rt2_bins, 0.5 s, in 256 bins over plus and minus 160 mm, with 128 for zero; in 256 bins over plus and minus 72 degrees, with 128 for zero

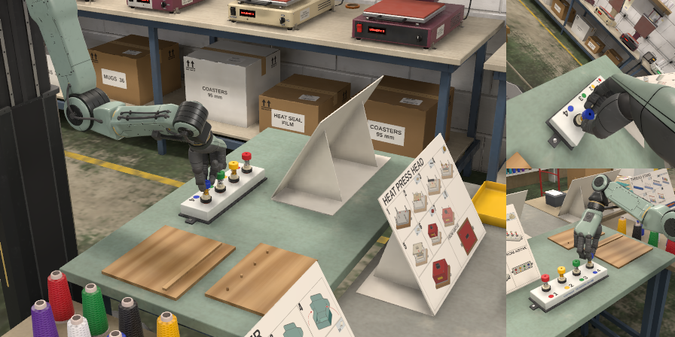R 467 126 99, 0 0 -100, -31 95 0, 23, tips 20 36 148, 31 78 150, 8 77 150, -14 49 80. Base. Camera 1587 -1248 988, -52 74 -43, 82 57 -2

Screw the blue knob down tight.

0 127 128 128 128 128 94 243 128 130 127 127 125 128 128 124 127 128 128 125 128 128 128
